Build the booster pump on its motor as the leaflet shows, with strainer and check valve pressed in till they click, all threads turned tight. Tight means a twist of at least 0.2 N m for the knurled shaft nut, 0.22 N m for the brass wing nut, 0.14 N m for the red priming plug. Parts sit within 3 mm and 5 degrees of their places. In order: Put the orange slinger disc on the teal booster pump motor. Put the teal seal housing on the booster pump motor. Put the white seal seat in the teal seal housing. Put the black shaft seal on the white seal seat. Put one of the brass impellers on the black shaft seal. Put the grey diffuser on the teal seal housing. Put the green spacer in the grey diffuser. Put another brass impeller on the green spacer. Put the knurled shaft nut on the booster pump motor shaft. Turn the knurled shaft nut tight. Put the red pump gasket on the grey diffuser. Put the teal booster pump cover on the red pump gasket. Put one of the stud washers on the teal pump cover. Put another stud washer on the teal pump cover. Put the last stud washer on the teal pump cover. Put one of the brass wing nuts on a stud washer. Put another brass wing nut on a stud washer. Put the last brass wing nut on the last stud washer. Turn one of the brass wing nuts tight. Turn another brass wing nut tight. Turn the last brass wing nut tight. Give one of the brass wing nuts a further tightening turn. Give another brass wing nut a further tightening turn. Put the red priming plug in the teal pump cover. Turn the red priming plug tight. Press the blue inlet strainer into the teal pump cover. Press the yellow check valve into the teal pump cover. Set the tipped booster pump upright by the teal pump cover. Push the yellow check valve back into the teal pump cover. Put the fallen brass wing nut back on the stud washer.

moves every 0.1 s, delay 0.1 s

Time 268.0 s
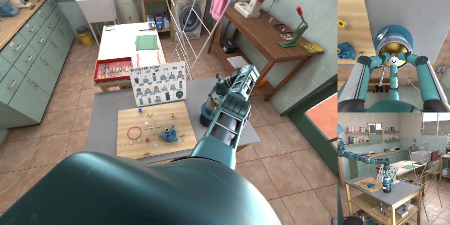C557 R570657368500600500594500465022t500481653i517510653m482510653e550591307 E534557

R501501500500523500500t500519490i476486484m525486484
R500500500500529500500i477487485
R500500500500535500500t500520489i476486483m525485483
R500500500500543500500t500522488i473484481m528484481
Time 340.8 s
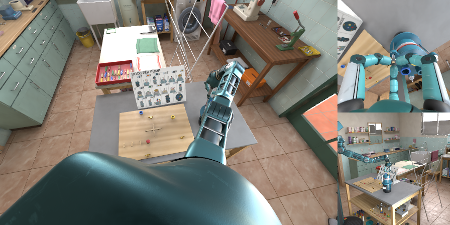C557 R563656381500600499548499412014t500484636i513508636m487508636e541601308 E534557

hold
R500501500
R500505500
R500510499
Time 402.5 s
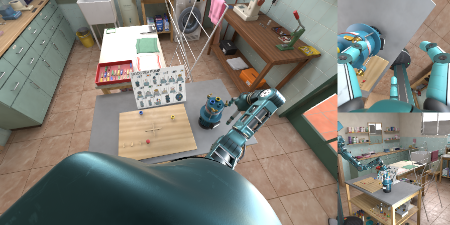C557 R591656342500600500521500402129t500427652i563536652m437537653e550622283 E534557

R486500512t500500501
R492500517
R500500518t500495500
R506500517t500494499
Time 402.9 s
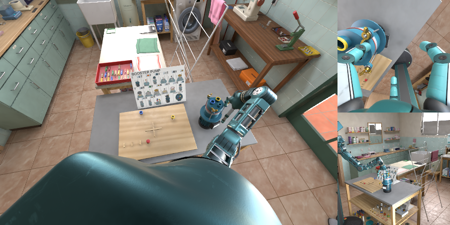C557 R586656347500600500521500402125t500433654i563536652m437537653e548623285 E534557

R512500513t500492499
R516500508t500492498
R518500502t500492498
R518500495
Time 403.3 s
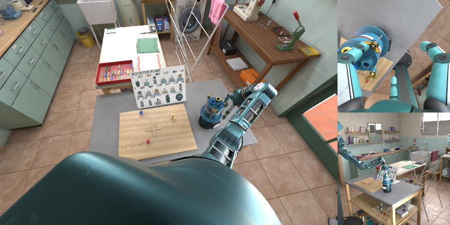C557 R589656352499600499522500402129t500428653i563536652m437537653e551618289 E534557

R515500488
R510500484
R503500482t500503501
R496500482t500505501
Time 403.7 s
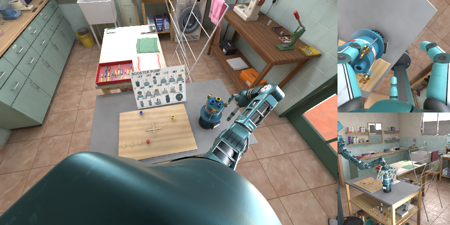C557 R594656348500600500522500402134t500421651i563536652m437537653e553617286 E534557

R489500485t500507502
R484500490t500509502
R482500496t500509502
R481501504t500506501
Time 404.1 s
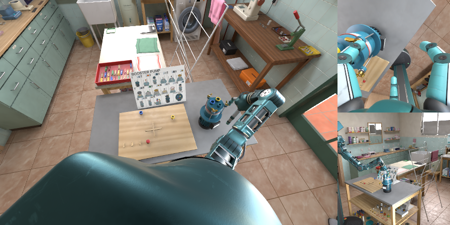C557 R591656343500600500521500402131t500424652i563536652m437537653e550622283 E534557

R484501511
R489501516
R497500517t500497499
R504500517t500495499
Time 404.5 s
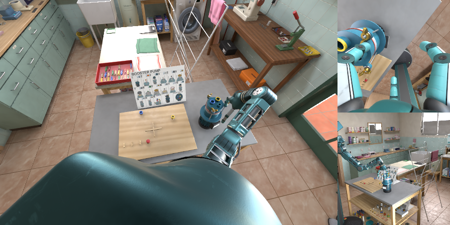C557 R586656346500600500521500402125t500433653i563536652m437537653e548623285 E534557

R511500514t500492499
R516500509t500489499
R515500505t500488498
R512500503t500488498
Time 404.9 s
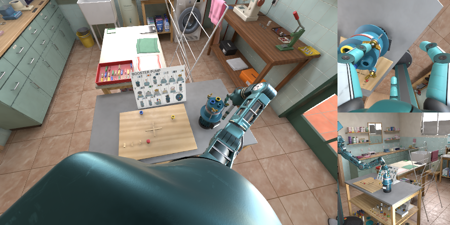C557 R589656351499600499522499403125t500433653i563536652m437537653e551618289 E534557

R507499503t500489498
R504496503t500490498
R502495504t500490498
hold
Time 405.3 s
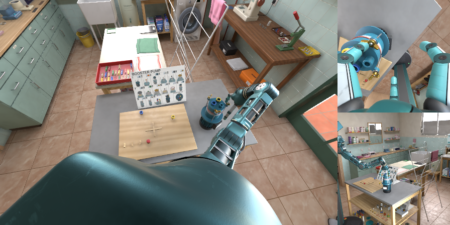C557 R590656351499600499523499403129t500428653i563536652m437537653e551617289 E534557

Rt500492497
hold
hold
R502489502
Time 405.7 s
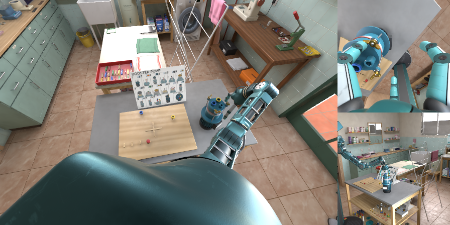C557 R590655351499600499523499403131t500425652i563536652m437537653e551617289 E534557

R499481499t500495499
R487484489t500500501
R473492479t500505502
R464496473t500506502
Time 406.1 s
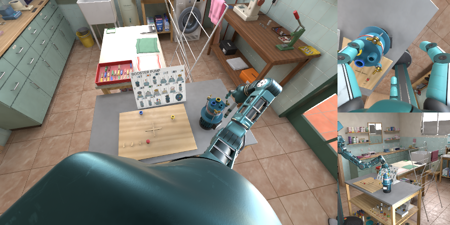C557 R587650350500600500522500402134t500420651i563536652m437537653e549618288 E534557

R462498471t500505501
R464501472
R468504475
R475505480
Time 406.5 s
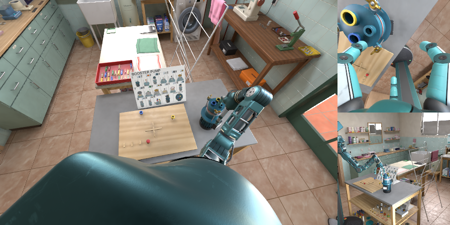C557 R573649338501600501521501402130t500426652i563536652m437537653e541630281 E534557

R483504486
R491502493
hold
hold
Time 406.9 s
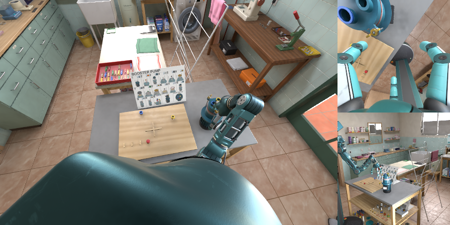C557 R565650332500600500521500402130t500426652i563536652m437537653e536635276 E534557

hold
R500505500
R500509500
R500511499
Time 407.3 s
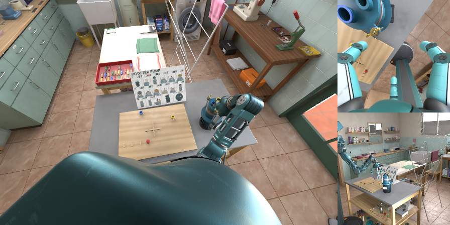C557 R565651332500600500521500402130t500426652i563536652m437537653e535635276 E534557

R500509501
R499506507
R498503513
R501501516
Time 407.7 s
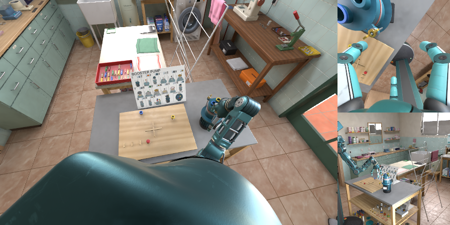C557 R564655333500600500521500402130t500426652i563536652m437537653e534636275 E534557

R505500515
R511500511
R515500505
R517500498
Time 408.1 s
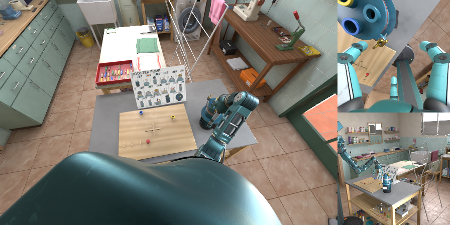C557 R566655338500600500521500402130t500426652i563536652m437537653e536633278 E534557

R516499493
R511500488
R505500484
R498500483
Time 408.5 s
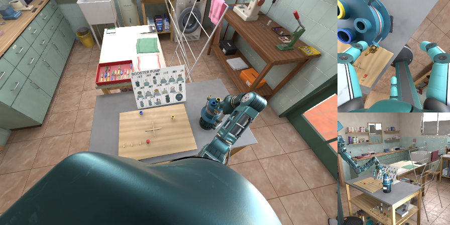C557 R573655337500600500521500402130t500426652i563536652m437537653e539632278 E534557

R493500485
R488501489
R484501493t500504501
R479501498
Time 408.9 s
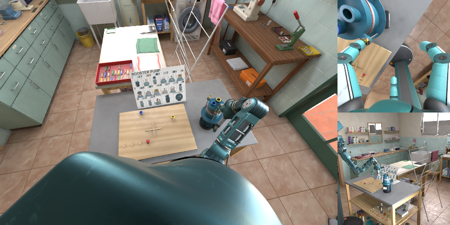C557 R571655331501600501520501402133t500422652i563536652m437537653e537635274 E534557

R477501504t500507501
R481501510t500506501
R485502516
R493503519t500498500
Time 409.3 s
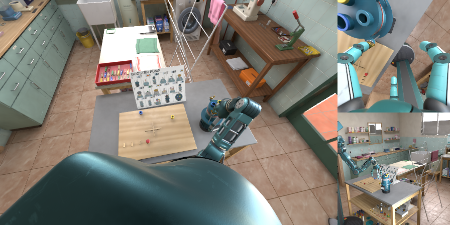C557 R565655333501600501518501402127t500432653i563536652m437537653e533637275 E534557

R500504520t500492499
R508503517t500487499
R515500509t500495499
R517499499
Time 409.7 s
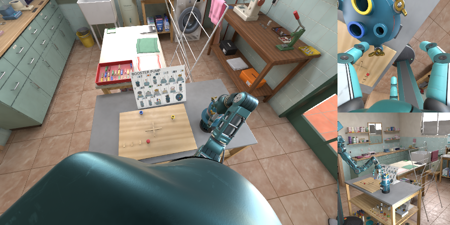C557 R566656339500600500521500402128t500429653i563536652m437537653e536634278 E534557

R518499492
R513500488
R508501485
R499501485
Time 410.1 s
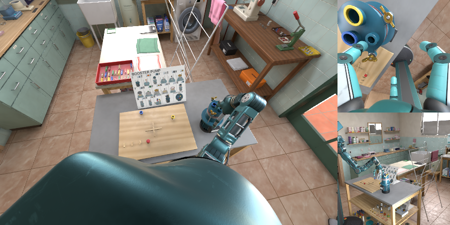C557 R572655337500600500521500402130t500427652i563536652m437537653e539632278 E534557

R494500485
R488500487t500502501
R485500492
R484500500
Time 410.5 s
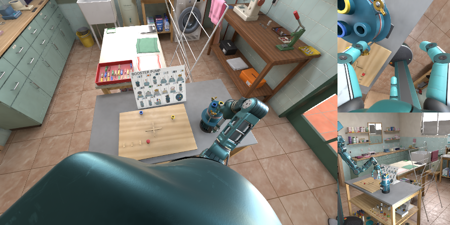C557 R571656331500600500521500402130t500426652i563536652m437537653e537635274 E534557

R484500507
R484501512
R485501515t500496499
R490501511t500496499
